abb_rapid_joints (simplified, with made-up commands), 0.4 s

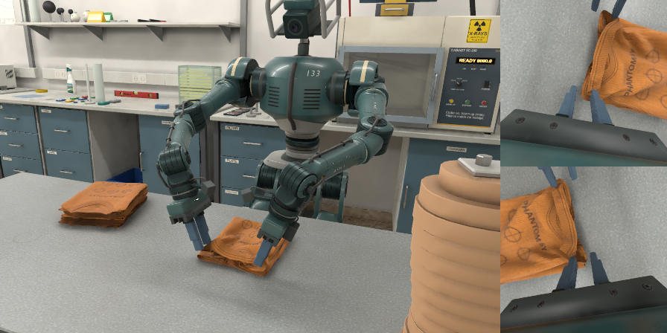R joints 73 9 -78 37 91 -72 -65, 620 -67 854, 1 35 -94, 100 -3 0, 25. L joints 72 13 -80 41 92 -71 -65, 619 87 852, 2 -34 -94, -100 -4 -1, 26. Torso joints 413. Base. Camera 1336 345 1302, -89 -36 -29, -38 92 2
T_ROB_R: MoveAbsJ [72.5,8.9,-78.0,36.8,90.8,-72.3,-65.4], v10, fine, tool0;
T_ROB_R: g_MoveTo 25.0;
T_ROB_L: MoveAbsJ [72.4,12.7,-79.6,40.6,92.0,-71.2,-64.7], v10, fine, tool0;
T_ROB_L: g_MoveTo 26.1;
Set_torso [413.4];
Set_base [0.0,0.0,0.0];

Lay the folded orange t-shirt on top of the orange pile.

T_ROB_R: MoveAbsJ [73.6,11.5,-79.1,41.1,90.1,-69.4,-64.2], v50, fine, tool0;
T_ROB_R: g_MoveTo 30.4;
T_ROB_L: MoveAbsJ [73.2,14.1,-79.4,43.1,90.5,-69.1,-64.0], v50, fine, tool0;
T_ROB_L: g_MoveTo 27.7;
Set_base [0.1,0.2,0.0];
